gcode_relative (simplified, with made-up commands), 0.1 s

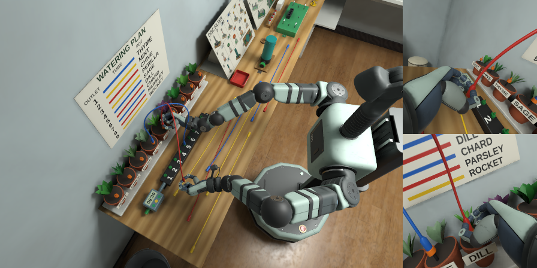R 794 -23 139, 79 56 -23, 60 -79 14, 1, tips 18 28 91, 16 46 92, 6 37 53, -9 36 47. L 649 212 117, 83 -46 -30, -48 -88 2, 2, tips 15 -28 90, 16 -47 92, 6 -38 53, -9 -37 47. Base. Camera 500 540 1151, 9 -47 -88, -98 -17 -1

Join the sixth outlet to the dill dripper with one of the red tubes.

T1 G91 G1 X0.0 Y0.1 Z1.2 A0.0 B0.0 C0.0 S0.0
T2 G91 G1 X0.0 Y0.0 Z0.0 A0.0 B0.0 C0.0 S0.0
